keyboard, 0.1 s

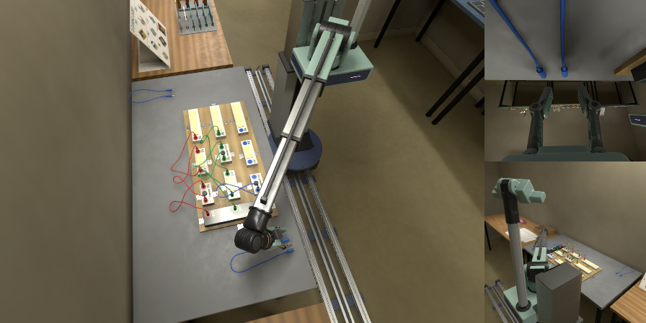R 171 1039 281, 65 72 24, -34 0 94, 46. Base. Camera 1096, 0 86 52, 100 0 0

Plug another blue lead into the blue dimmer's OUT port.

> f6 x16
